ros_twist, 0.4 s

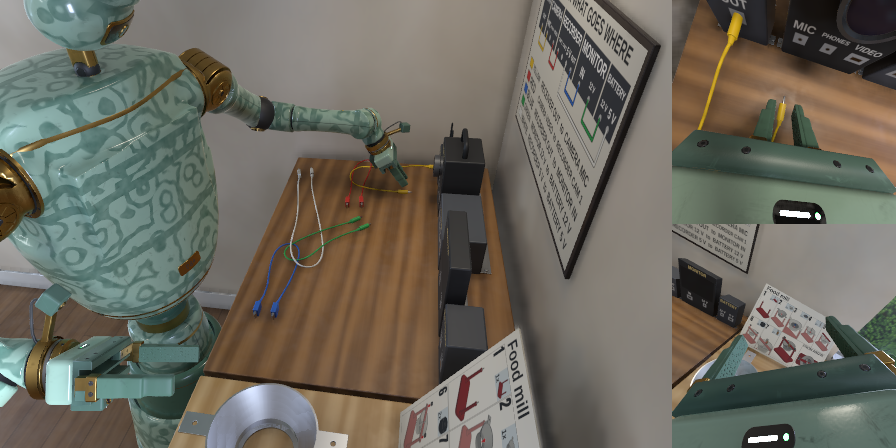R 418 -272 1167, 87 49 -9, 44 -65 62, 110. L 373 626 890, 51 20 -84, 37 -93 0, 24. Base. Camera 744 -469 1632, -38 69 -62, 89 46 -3

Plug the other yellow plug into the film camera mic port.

right_twist: {linear: {x: 0.000, y: 0.000, z: 0.000}, angular: {x: 0.00, y: 0.00, z: 0.00}}
right_gripper: {position: 0.110}
left_twist: {linear: {x: 0.003, y: 0.000, z: -0.065}, angular: {x: 0.00, y: 0.00, z: 0.00}}
left_gripper: {position: 0.024}
cmd_vel: {linear: {x: 0.000, y: 0.000}, angular: {z: 0.000}}
